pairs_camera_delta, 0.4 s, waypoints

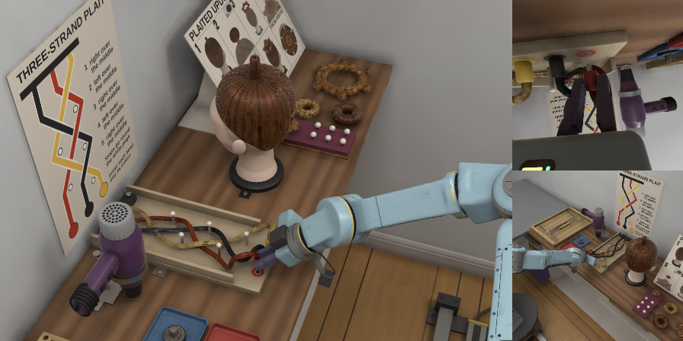R 10 172 1267, -73 45 52, -10 69 -72, 14. Camera 1056, -1 -72 -69

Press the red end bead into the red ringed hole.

position x=+0 y=+8 z=+9 grip=-6
